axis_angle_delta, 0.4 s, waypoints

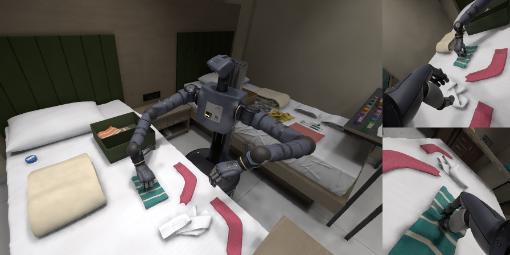R 647 -43 600, 1 8 -100, 20 98 8, 3, tips 16 31 125, 21 49 125, 6 50 126, -13 48 122, -28 49 109. L 529 289 802, 10 -14 -98, -63 76 -17, 38, tips 15 -20 124, 21 -73 125, 4 -73 125, -12 -74 122, -28 -76 109. Base. Camera 1055 478 1437, -68 -47 -56, -60 79 7

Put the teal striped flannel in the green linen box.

right position: 0.0 0.0 1.6; rotation: -0.76 0.65 0.03 0.7; gripper: 0.0; thumb: 0.5 4.4 -2.2; index: -0.4 -2.4 -1.3; middle: -0.1 -1.3 -0.7; ring: 0.0 -0.1 0.0; little: 0.1 0.0 0.0
left position: 0.0 0.0 0.0; thumb: 0.0 0.1 0.0; middle: 0.0 0.0 0.0; ring: 0.0 -0.1 0.0; little: 0.0 0.0 0.0
base: 0.0 0.0 0.0
